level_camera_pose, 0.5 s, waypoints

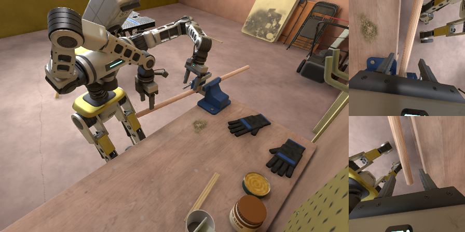R -87 583 710, 1 100 0, 62 -1 -78, 62. L 117 581 871, -20 97 -16, -62 0 79, 65. Camera 708, 4 68 73, 100 -6 0
R478646427501600500562499422062 L529645468480597484438500579065

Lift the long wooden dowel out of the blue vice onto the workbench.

R478658427501600500562499421048 L529657468480597484438500579048
